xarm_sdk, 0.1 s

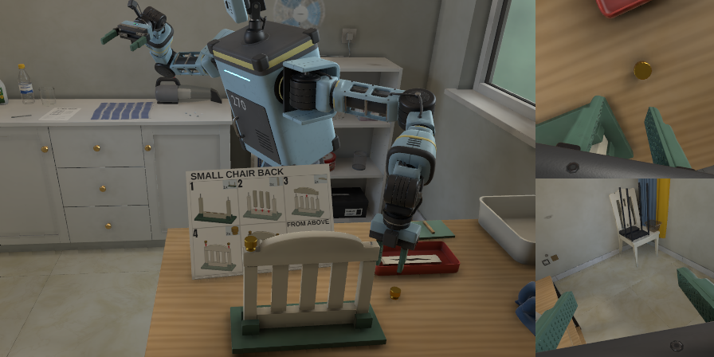R 451 -261 538, 81 51 -29, 55 -83 9, 110. L 114 720 120, -1 -1 -100, -44 90 0, 46. Base. Camera 912 1336 812, -51 -75 -43, -83 55 3
right.set_servo_cartesian([451.1, -261.3, 538.0, 162.6, -72.3, 50.2])
right.set_gripper_position(850)
left.set_servo_cartesian([113.6, 720.1, 120.1, -179.8, -0.9, -153.7])
left.set_gripper_position(359)
base.move(0.0, 0.0, 0.0)

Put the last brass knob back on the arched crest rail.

right.set_servo_cartesian([450.7, -261.2, 539.4, 162.4, -72.4, 50.5])
left.set_servo_cartesian([88.1, 726.7, 84.3, -180.2, -0.6, -144.1])
